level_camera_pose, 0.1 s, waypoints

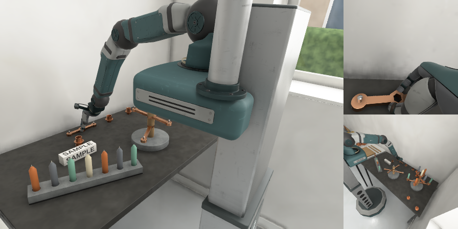R -415 566 1059, -34 93 -13, -35 0 94, 13, tips 15 27 124, 16 66 125, 6 43 68. Base. Camera 1342, 3 40 92, 100 -7 0
R396642515466593487465500594013t500500500i500500500m500500500 B500500500

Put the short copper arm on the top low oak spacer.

R398636514466593488466500594000t502519494i503480493m500500497
